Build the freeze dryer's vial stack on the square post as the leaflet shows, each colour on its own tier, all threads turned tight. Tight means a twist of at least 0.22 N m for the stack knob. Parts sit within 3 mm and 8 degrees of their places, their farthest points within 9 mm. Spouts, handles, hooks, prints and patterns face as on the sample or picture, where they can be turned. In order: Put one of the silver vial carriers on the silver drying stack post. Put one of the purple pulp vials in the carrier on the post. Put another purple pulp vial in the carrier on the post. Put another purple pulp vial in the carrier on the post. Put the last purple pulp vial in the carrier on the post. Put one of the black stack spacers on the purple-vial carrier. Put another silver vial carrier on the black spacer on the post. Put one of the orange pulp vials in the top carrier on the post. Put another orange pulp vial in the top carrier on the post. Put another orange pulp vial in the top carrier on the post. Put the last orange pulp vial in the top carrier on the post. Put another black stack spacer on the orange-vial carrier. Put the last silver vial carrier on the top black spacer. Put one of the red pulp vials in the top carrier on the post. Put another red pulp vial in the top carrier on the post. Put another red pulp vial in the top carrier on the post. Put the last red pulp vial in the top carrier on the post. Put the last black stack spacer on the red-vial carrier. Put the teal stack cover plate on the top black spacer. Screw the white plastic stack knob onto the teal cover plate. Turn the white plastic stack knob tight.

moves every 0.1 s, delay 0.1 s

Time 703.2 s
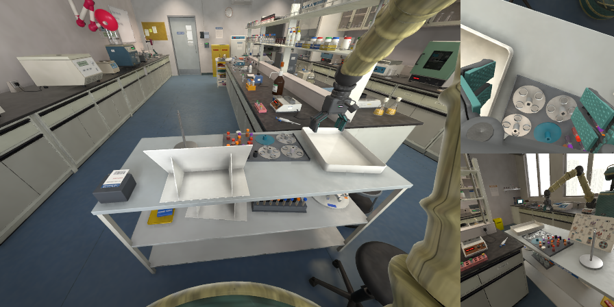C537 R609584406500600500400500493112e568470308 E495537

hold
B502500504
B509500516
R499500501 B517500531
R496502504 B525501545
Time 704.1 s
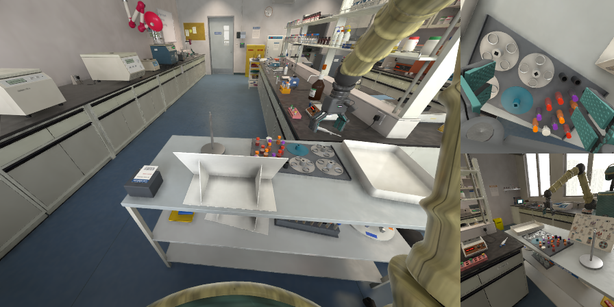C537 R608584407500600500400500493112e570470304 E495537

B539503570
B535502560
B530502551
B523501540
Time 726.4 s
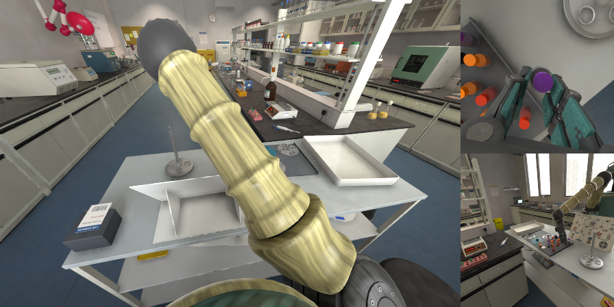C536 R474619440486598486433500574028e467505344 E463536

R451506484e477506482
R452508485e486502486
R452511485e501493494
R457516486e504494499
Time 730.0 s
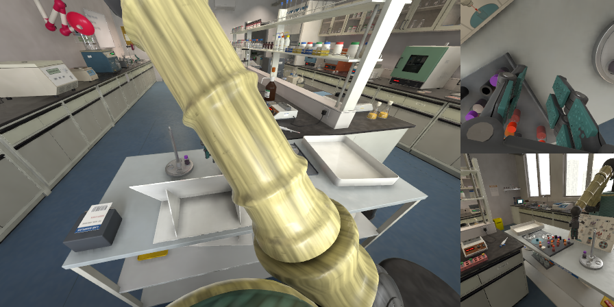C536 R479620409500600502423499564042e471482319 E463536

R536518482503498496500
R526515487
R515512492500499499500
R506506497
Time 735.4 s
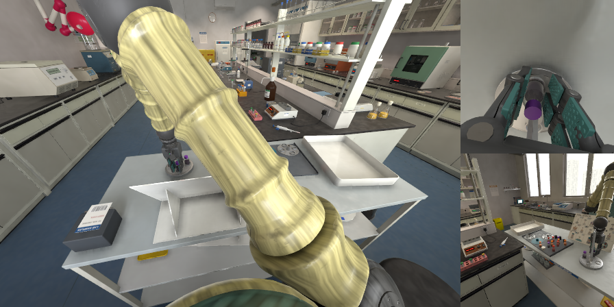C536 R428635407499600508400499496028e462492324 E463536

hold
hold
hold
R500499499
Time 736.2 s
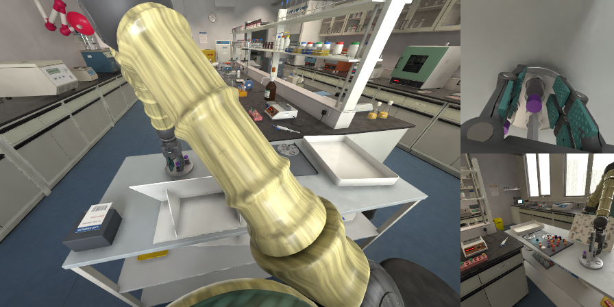C536 R429631407499600508400500496042e463491324 E463536

R519459501496499500500
R530467503495499500500
R539479511494499499500
R544489520493499499500
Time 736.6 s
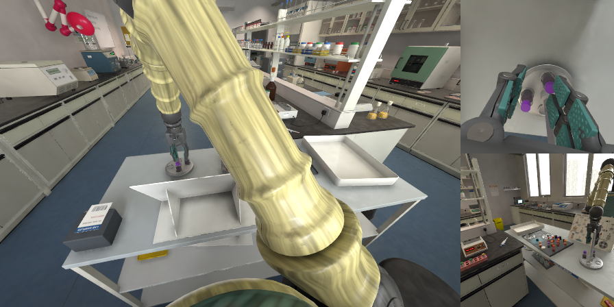C536 R439615408499600502400499494042e473481321 E463536

R544495527493499499500
R543498530493499499500
R542500532494499499500
R542501533494499499500
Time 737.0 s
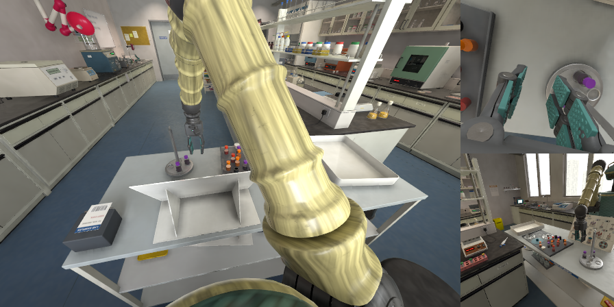C536 R458613420500600491400499492042e487481333 E463536

R541503533494499499500
R541504534494499499500e520518532
R540505533494498499500
R540506533494498499500
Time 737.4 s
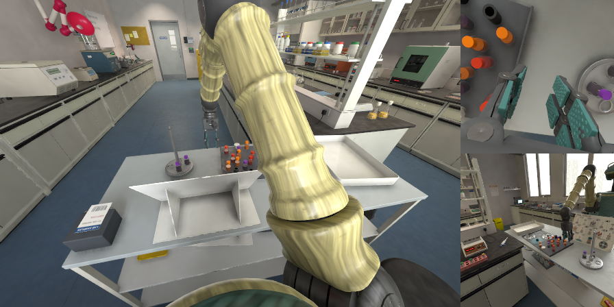C536 R476614434501598482400500491042e498487348 E463536

R541509532494499499500
R541512532494499499500
R541514531494498499500
R540517529494499498500
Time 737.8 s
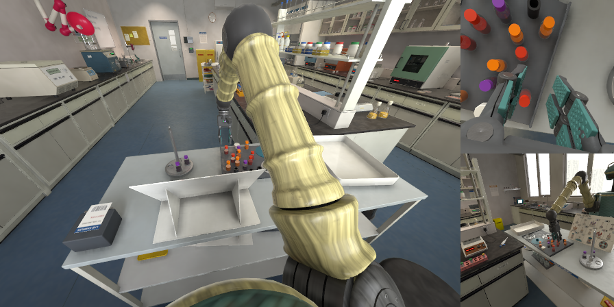C536 R494619448503596472401500488042e508498362 E463536

R538519527495499498500
R534519524496499499500
R523516516
R512513508
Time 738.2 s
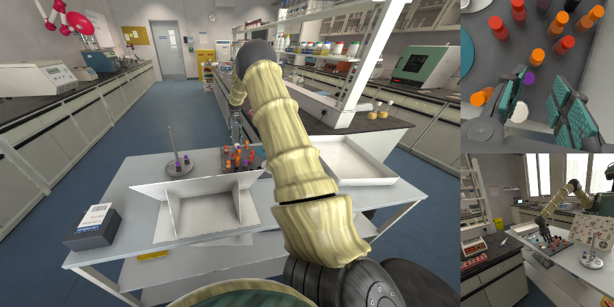C536 R511627459505593465401500487042e516512374 E463536

R504506502
hold
hold
hold
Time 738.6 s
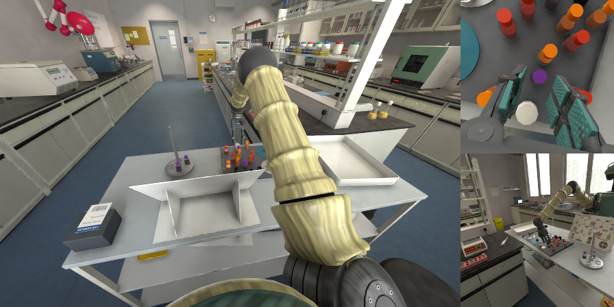C536 R513629461505594465401500487042e518516377 E463536

hold
R498498499
hold
hold
hold
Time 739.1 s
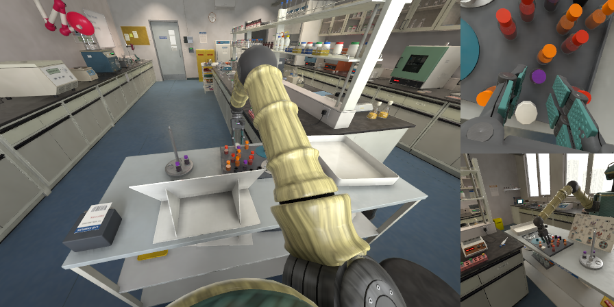C536 R512629461505594465401500487042e518516377 E463536

R500507499
R500515499
R500522499
R500524500
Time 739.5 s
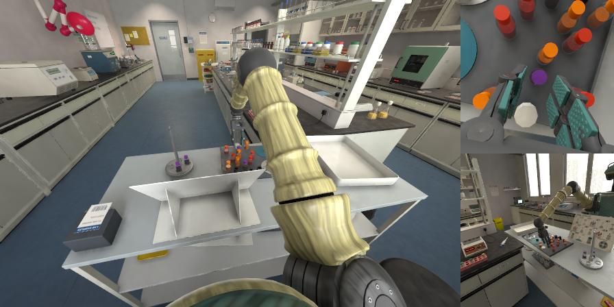C536 R512632461505594465401500487042e518517378 E463536

R500518499
R499509500
hold
R499500499
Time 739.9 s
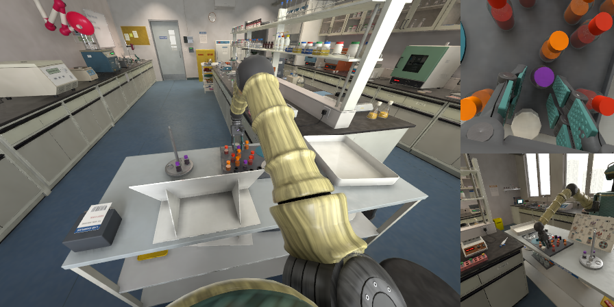C536 R512640461505594465401500487042e517521380 E463536

R500500499500500500471
hold
hold
hold
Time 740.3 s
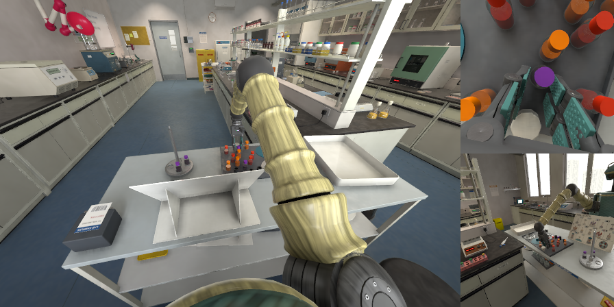C536 R512641461505594465401500487029e517522380 E463536

R499498499
R499492499
R498483499
R492470497
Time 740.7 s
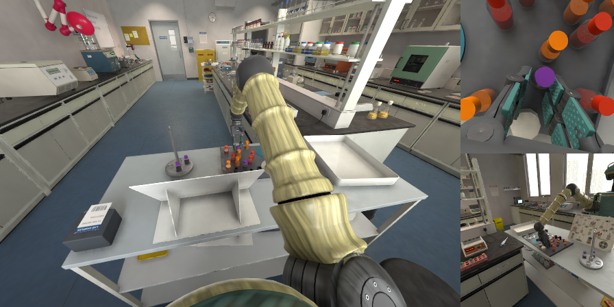C536 R512639461505594465401500487028e517521379 E463536

R483461495
R471462492500501500500
R460470490
R452480488499502500500
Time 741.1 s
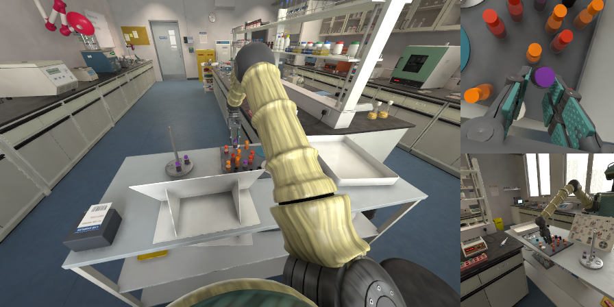C536 R505625459504594466401500488028e515513375 E463536

R449487487e471494488
R449493487500501500500
R448496487500501500500
R448499486500502500500
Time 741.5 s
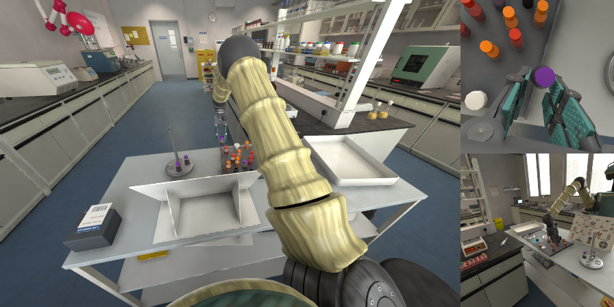C536 R484619454504594465401501490028e503510369 E463536

R447501487
R447503487500502500500
R448503487
R449504487500501501500
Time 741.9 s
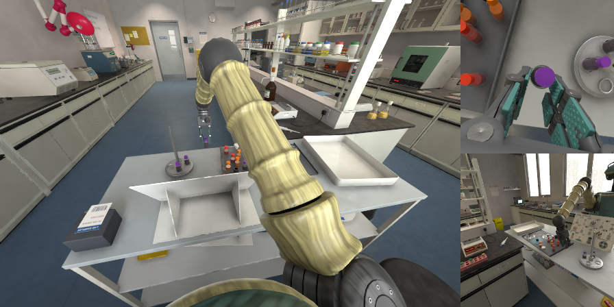C536 R460620449504594465400501492028e491512366 E463536

R449505487500502501500
R449509487
R449511487
R454517488500501500500
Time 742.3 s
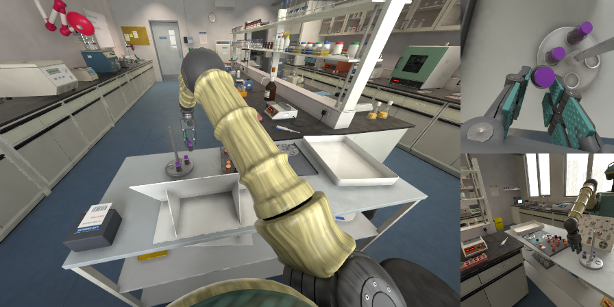C536 R438622443503594465400501494028e479518363 E463536

R461521490
R475521494500501501500
R489516497
R498508499
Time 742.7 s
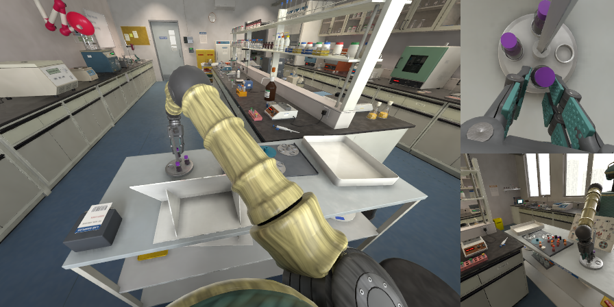C536 R421631439503594465400501495028e471527363 E463536

hold
hold
hold
hold
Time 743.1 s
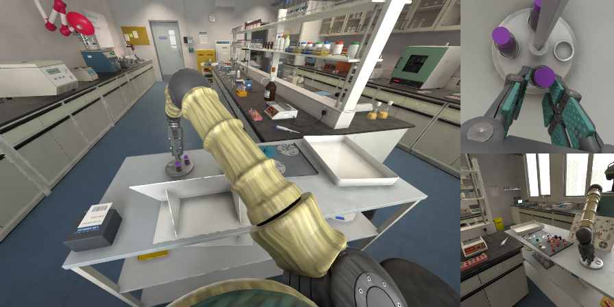C536 R420633439502594465400500496028e470528363 E463536

hold
R501499500
hold
R501500500
hold
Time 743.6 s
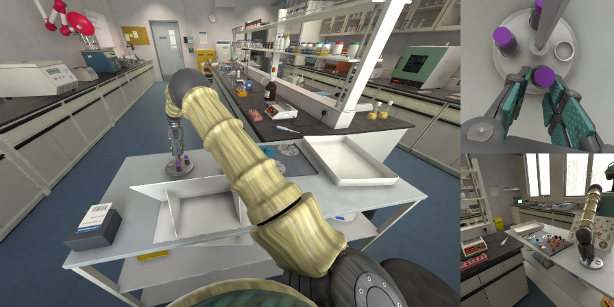C536 R421633439502594465400500496028e470528363 E463536

hold
R500503500
R500507500
R500509500
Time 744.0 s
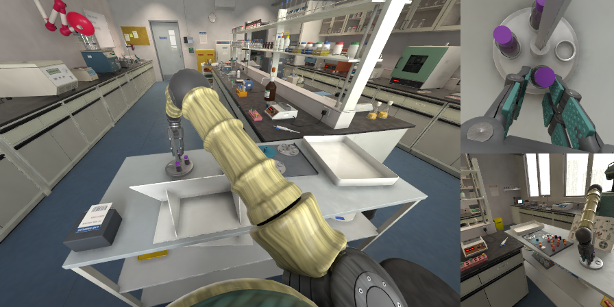C536 R421634439502594465400501496028e470528364 E463536

R499509500
R499506499
R500503499500500500513
hold
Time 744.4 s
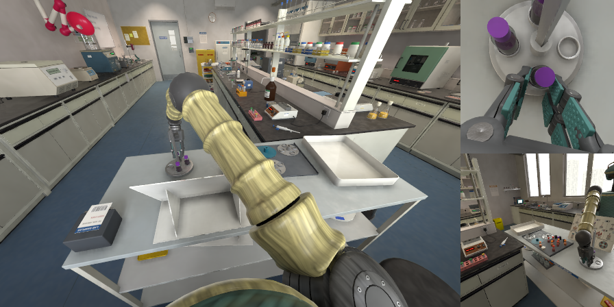C536 R421637439502594465400501496029e470530364 E463536

R500500500
hold
R500499500
R500493500
R501484499501501500500
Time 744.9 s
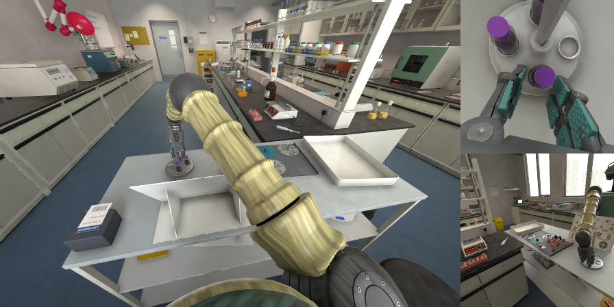C536 R421638439502594465400501496042e470530364 E463536

R503470498502503500500e502478490
R508459497502505500500e505468485
R517456495504508500500
R527459493506511500500
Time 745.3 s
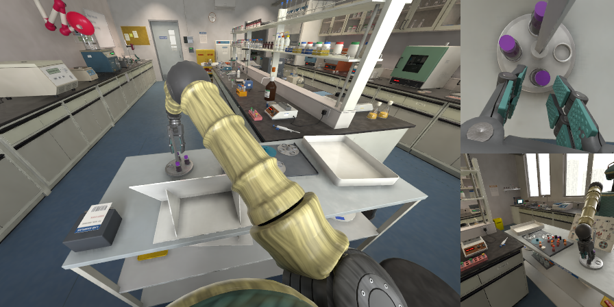C536 R423626439500594467400500500042e471521360 E463536

R537468491506512500500
R544478489506512499500
R548489488506513498500
R549497488506513498494
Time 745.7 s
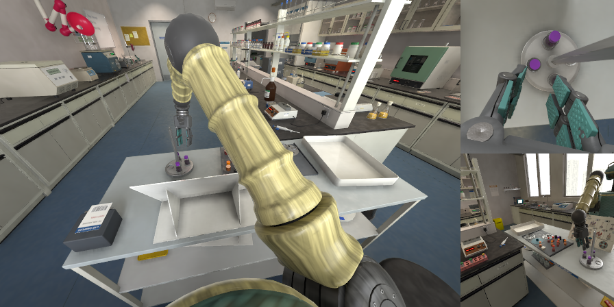C536 R438612435495597476402500517042e479500350 E463536

R551503488506512498500
R550506488505512498500
R550508488505513497500e507483483
R549510488506513496500
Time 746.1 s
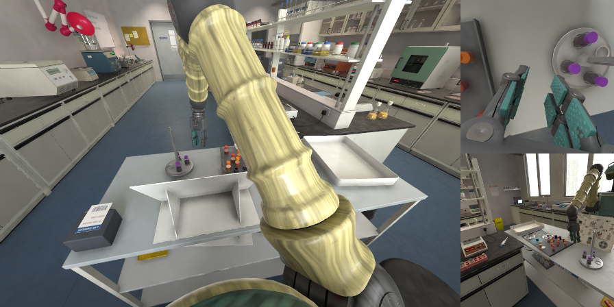C536 R460613430494599486407499536036e487488342 E463536

R549511488506512496500
R549510488505512496500
R550510488505513496500
R550511488505513496500
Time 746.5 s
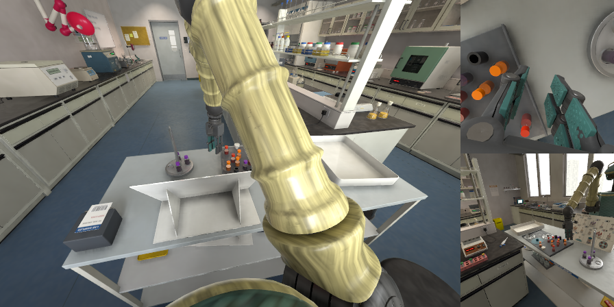C536 R481617424496600495415499553036e490482336 E463536

R549511487505512495500
R548512488505512495500
R547513489504511496500
R542512490502508497500
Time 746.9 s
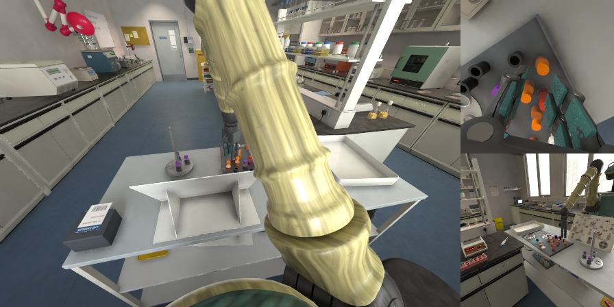C536 R503622419502600503427499568036e492479334 E463536

R530511492501504497500
R517508495
R507504498500500499500
hold
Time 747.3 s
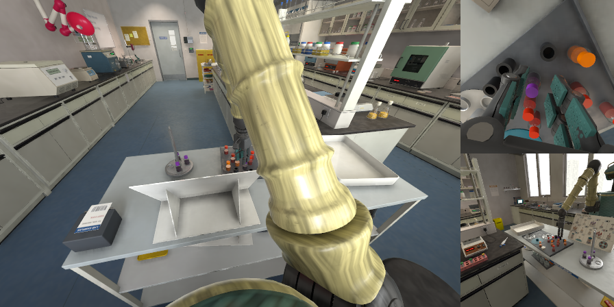C536 R517627415505600505432500574036e496478336 E463536

hold
R499500500
hold
hold
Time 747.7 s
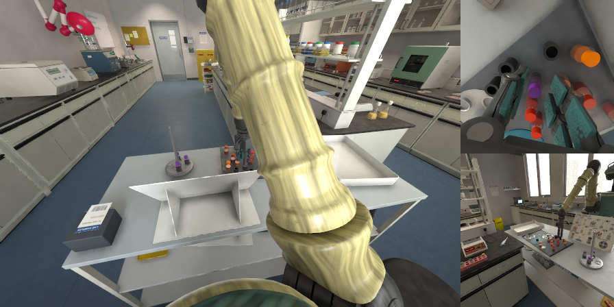C536 R517628415506600505433500574036e496479336 E463536

hold
R499500499
hold
hold
hold
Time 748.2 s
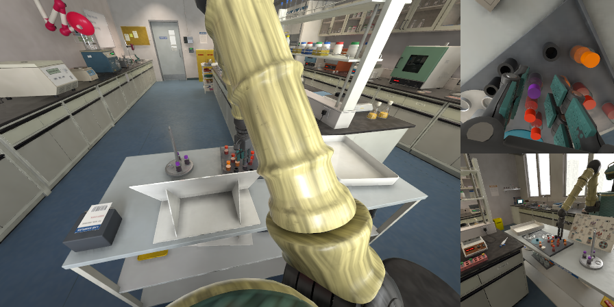C536 R517628415506600505432500574036e496479336 E463536

R500507500
R500515500
R500522500
R499524500
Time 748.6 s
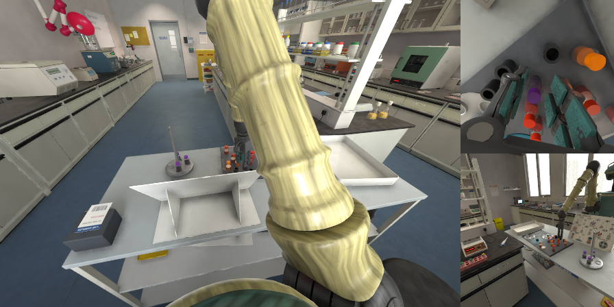C536 R517632415506600505432500574036e496480338 E463536

R499518499
R500509500
hold
R500500499
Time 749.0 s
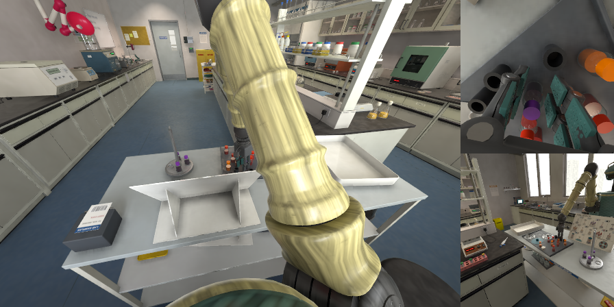C536 R517639415506600505432500574036e497484344 E463536

R499500499500500500477
hold
R500499500
hold
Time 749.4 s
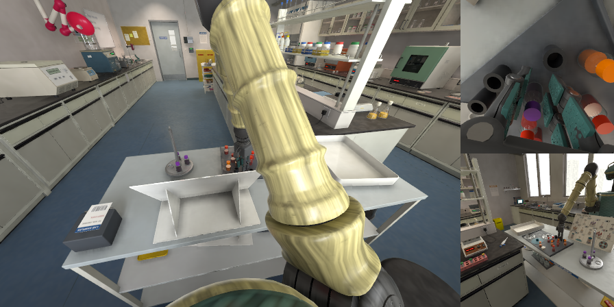C536 R517639415506600505432500574028e497484344 E463536

R500498500
R500493499
R498485498
R490474495
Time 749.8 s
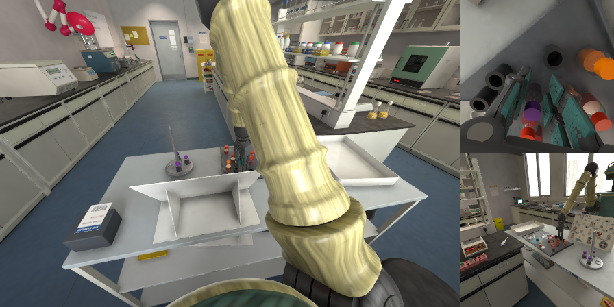C536 R517637415506600505432500574028e497483343 E463536

R481467491500501500500
R470467485
R461473481500502500500
R457479479500502500500
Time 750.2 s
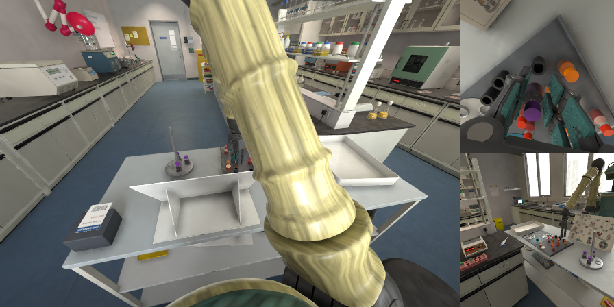C536 R507624410506600506433500575028e491477331 E463536

R455484479500502500500
R455487478499502500500e469500466
R454489478499502500500e473501467
R452491480500502501500e488496474
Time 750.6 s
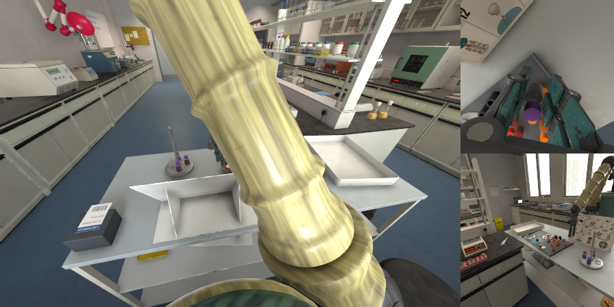C536 R487617401506600505436500577028e477476314 E463536

R452492481500502501500e501492483
R452494484499502501500e503493488
R451496486499502501500e504495494
R448498490500502501500e507497502
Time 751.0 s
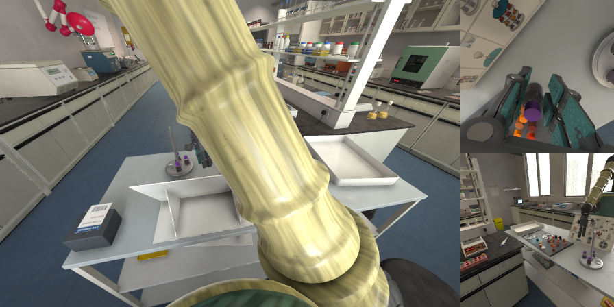C536 R466614394506600505438500579028e473474305 E463536

R448499493500502500500e502500505
R449501497500502501500e497505509
R449504500500502501500e495508514
R448507504500502501500e491514517
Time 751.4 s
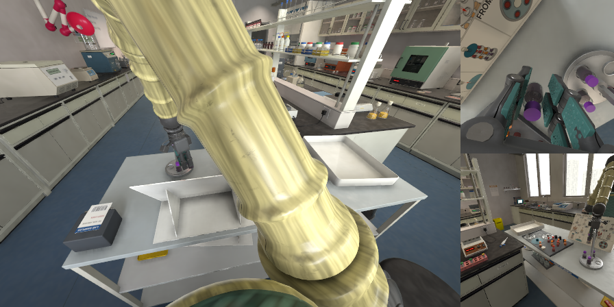C536 R444614391506600505441500581028e472475306 E463536

R449509509500502501500e488517520
R451511514500502501500e486521524
R455512520500502501500e482525523
R463514529500502501500e481529524
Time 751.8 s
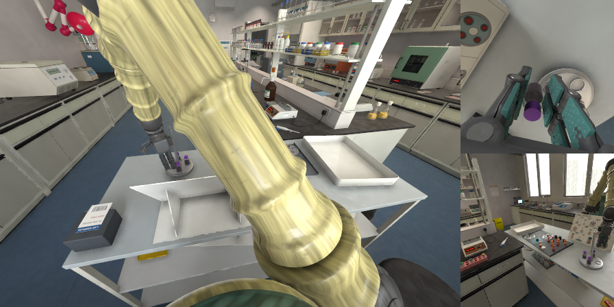C536 R422618396507600504444500583028e467482314 E463536

R471515537501502500500e483532528
R479519540501502500500e487532531
R487521537e490530529
R493519525e493522520
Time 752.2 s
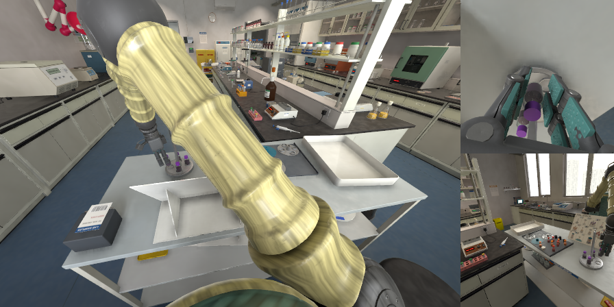C536 R410626411507600504446501584028e459496326 E463536

R497515512501500501500
R500508504
hold
hold
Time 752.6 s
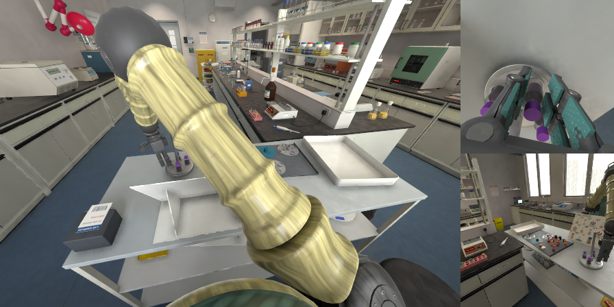C536 R408631417506600505446499584028e457503332 E463536

hold
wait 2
R500503500
R500507500501500500500
R500510500
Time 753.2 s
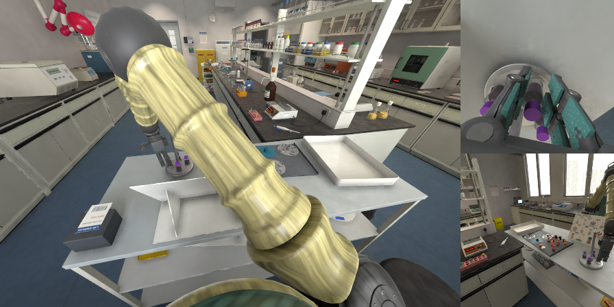C536 R409632417506600505446499584028e457503332 E463536

R500509499
R500507499
R500505499500500500513
hold
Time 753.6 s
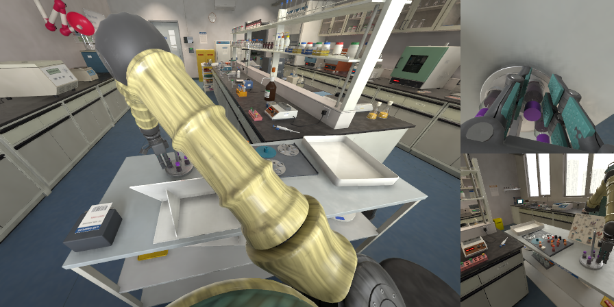C536 R409635417506600506446499584028e456505333 E463536

R500500500
hold
R500498500
R500492500
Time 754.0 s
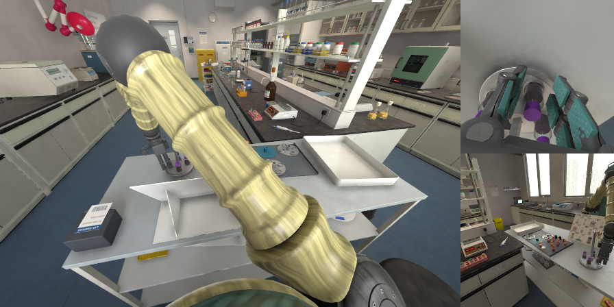C536 R409636417506600505446499584041e456505333 E463536

R501483498500500501500
R502469493499500502500
R504458486498500503500
R506456476496500505500
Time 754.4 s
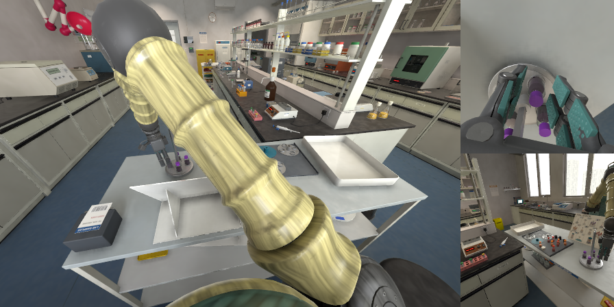C536 R409626415504600505446498584041e459500330 E463536

R510462467495500507500
R521473467495500507500
R531483473494500507500
R543492482493500508500
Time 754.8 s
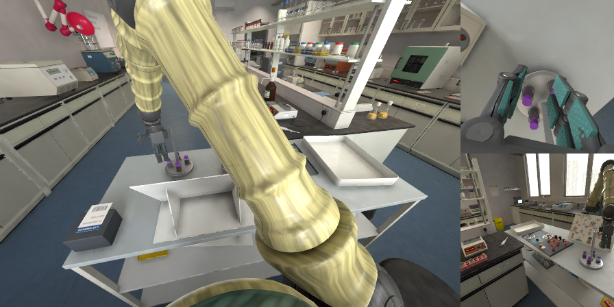C536 R416612402494600499447498584041e472484324 E463536

R551499491493500509500
R556504498493500509500e567487529
R555507502494500508497e568494532
R553508504494500508500e566499530
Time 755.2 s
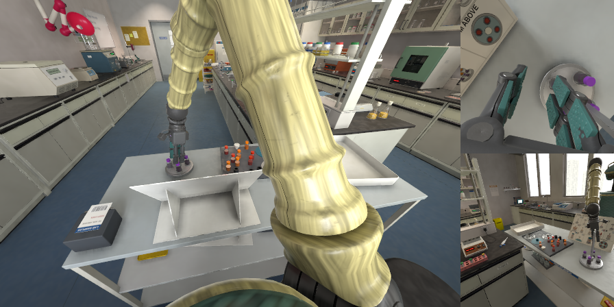C536 R438612398481598490447499585041e497475331 E463536

R554509505494500508500
R554509506494500508500
R554509506494499508500
R554509505494500509500
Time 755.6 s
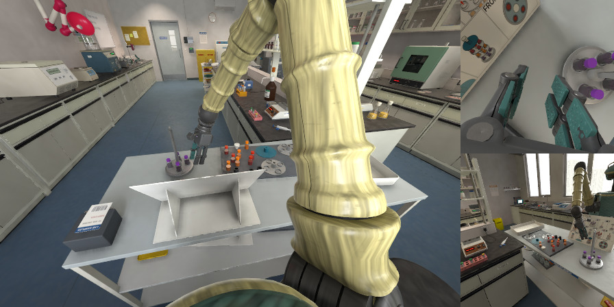C536 R461616400469593481447499585038e526475343 E463536

R553508504494500509500
R553508504494500508500
R553509505494500508500
R553510504494500508500
